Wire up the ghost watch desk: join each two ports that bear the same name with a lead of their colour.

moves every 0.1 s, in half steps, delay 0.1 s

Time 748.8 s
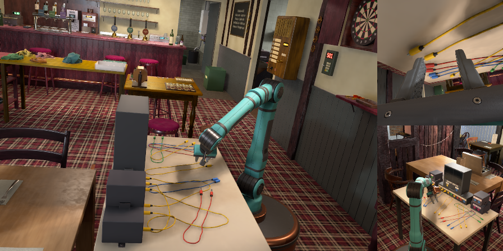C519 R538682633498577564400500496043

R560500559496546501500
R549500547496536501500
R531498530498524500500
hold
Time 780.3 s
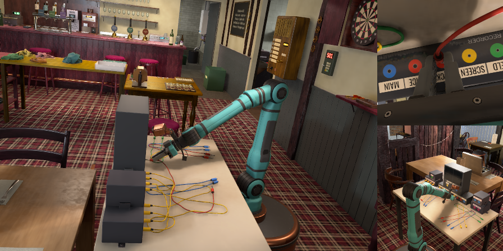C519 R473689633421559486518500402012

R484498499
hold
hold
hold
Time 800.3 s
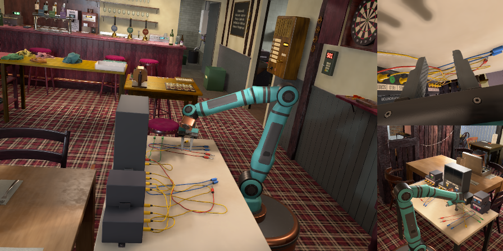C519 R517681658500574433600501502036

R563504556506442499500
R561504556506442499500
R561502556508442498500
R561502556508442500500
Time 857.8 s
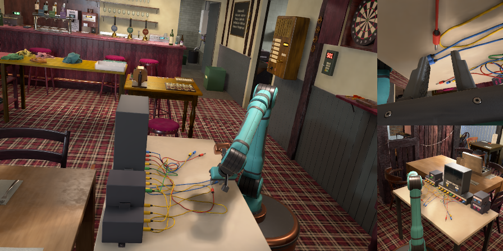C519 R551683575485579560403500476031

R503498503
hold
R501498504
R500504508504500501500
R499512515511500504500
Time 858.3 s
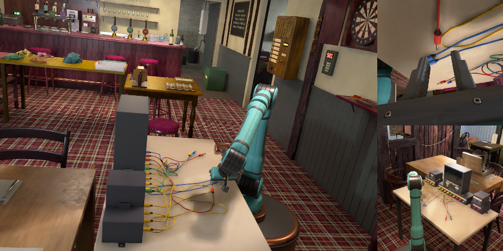C519 R552683575486579560403500477031

R497524523522502506500
R494534530530502508500
R495542532534502507500
R494548530534502507500
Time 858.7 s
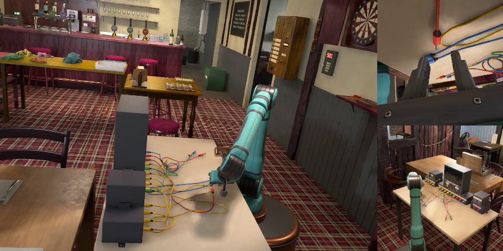C519 R551686578484573566403500477031

R497548523530502506500
R497542517522502506500
R500530508
R501516506507500503500
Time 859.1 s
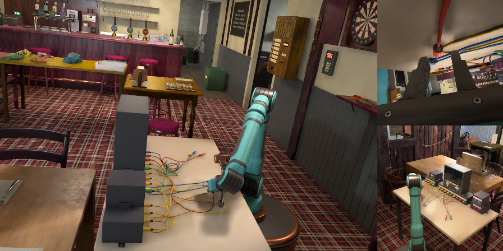C519 R550694581483560578402500478031

hold
hold
hold
hold
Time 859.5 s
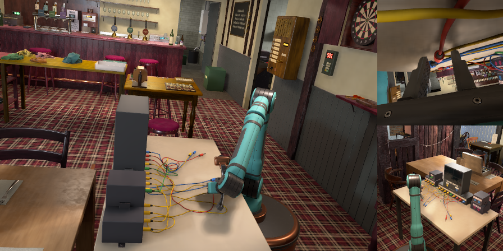C519 R550695582482558579402500478031

R500498502500500500469
hold
hold
hold
hold
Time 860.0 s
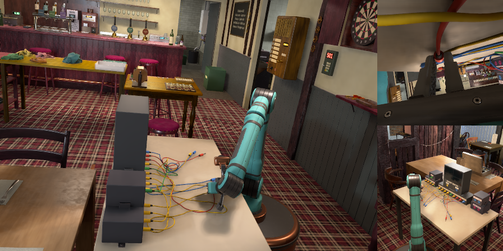C519 R550695582482558580402500478012

hold
hold
R496478509498498498500
R488458521496494499500
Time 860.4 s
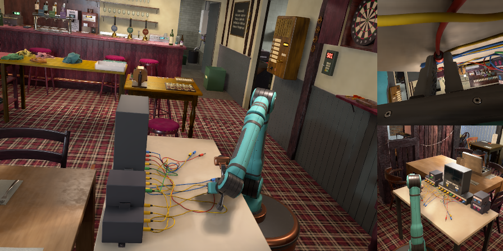C519 R550695582482558580402500478011

R473436545489484496500
R456424571483476496500
R439430597483466496500
R424444614485458495500
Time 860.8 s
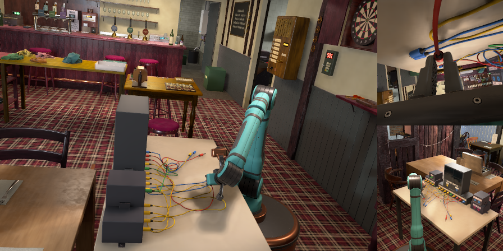C519 R546687588478563575404501471011

R418464624491454498500
R413478629496450499500
R412488633498450502500
R410494634498450502500
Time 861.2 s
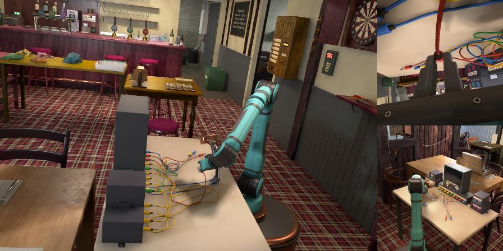C519 R535682603466567566412501453011

R410496634498450502500
R410496634500450502500
R412498633500450502500
R414498633500450502500
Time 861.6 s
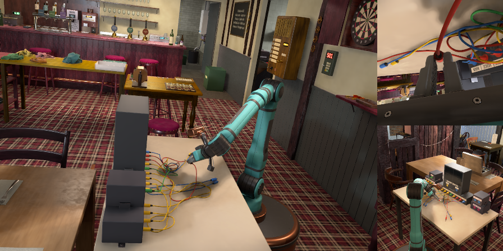C519 R520681625449568553429500430011

R414498633500450502500
R414496631500450502500
R417496628500450502500
R420496623501452504500
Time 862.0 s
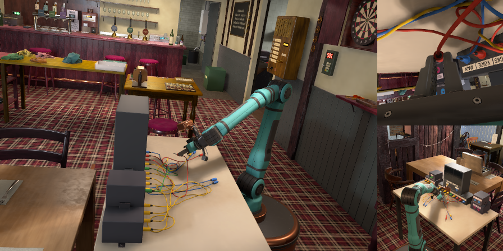C519 R507681645437568538448500414011

R423496619501454504500
R426496614501458504500
R429498609500460502500
R434496602500462502500
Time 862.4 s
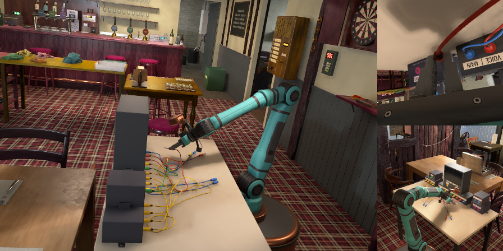C519 R496681660430568524468500405011

R437496597500464502500
R442496590500468502500
R448496583500472502500
R452494574500474502500
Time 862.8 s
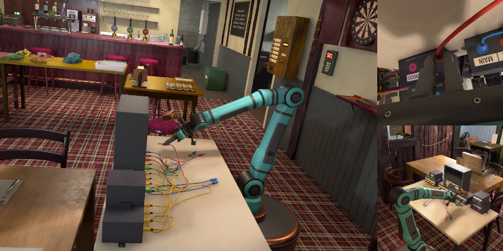C519 R486681676427568509488500401012

R457494568500476502500
R459496566501476504500
R460496564501478504500
R462498563501478506500
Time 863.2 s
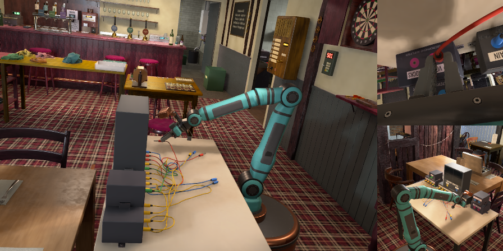C519 R479681686426568499501500400012

R460498562501478506500
R460500564500476508500
R460504564498476511500
R461512566497476515500
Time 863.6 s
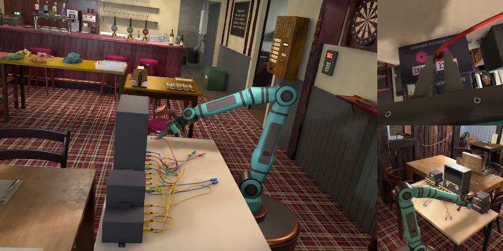C519 R473682696425566490513500401012

R460516564497476517500
R466526552499482515500
R473534536498486511500
R484530520
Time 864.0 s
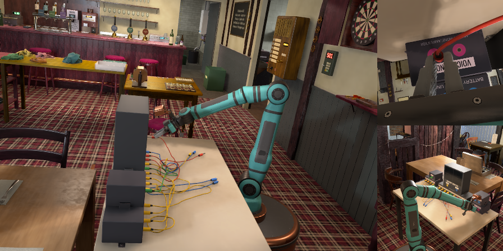C519 R467685705422560481524500403012

hold
hold
hold
hold
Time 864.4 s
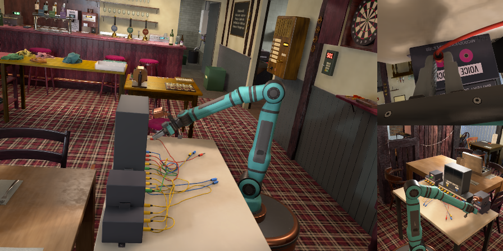C519 R466688707422559479526500404012

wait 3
R503498497
hold
hold
R502498498
hold
hold
R498496498500504502500
R491496498500506502500
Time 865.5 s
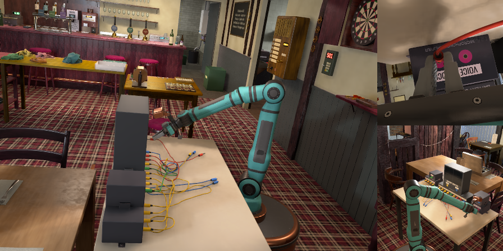C519 R466688706422559479526500404012

R487498497
R483498496
R481498496
R479498496500500502500
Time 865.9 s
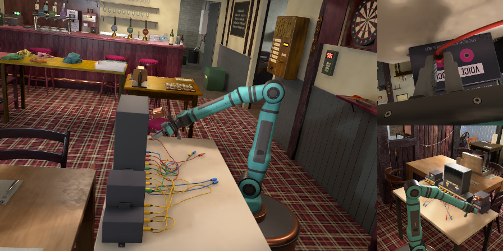C519 R464688706421558481524500403012

R483498496
hold
R497496497498500502500
hold
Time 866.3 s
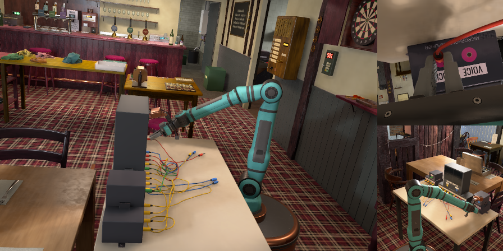C519 R461689706421558481523500403012

hold
hold
hold
R493496497500502502500
R485496495500504502500
